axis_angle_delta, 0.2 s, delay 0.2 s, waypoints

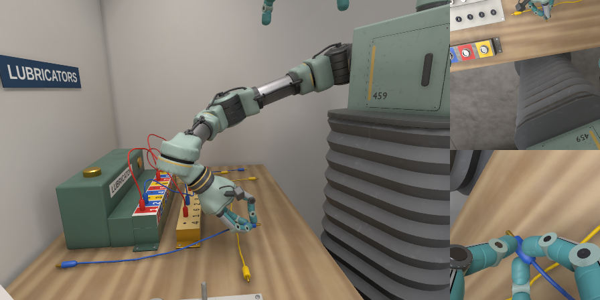R 419 -128 62, -64 11 -76, 75 -13 -65, 11, tips 0 -17 147, 11 0 142, -12 2 144. L 382 -22 519, 0 0 -100, 0 -100 0, 142, tips 0 82 147, 71 -41 147, -71 -41 147. Base. Camera 689 376 384, -39 -89 -23, -91 40 -3

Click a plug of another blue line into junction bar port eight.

right position: -2.7 4.4 2.3; gripper: 0.0; thumb: 0.0 0.2 -0.1; index: -1.8 -0.3 -1.0; middle: 1.9 -0.6 -1.1
left position: 0.0 0.0 0.0; rotation: -0.61 -0.70 0.36 0.1
base: 0.0 0.0 0.0
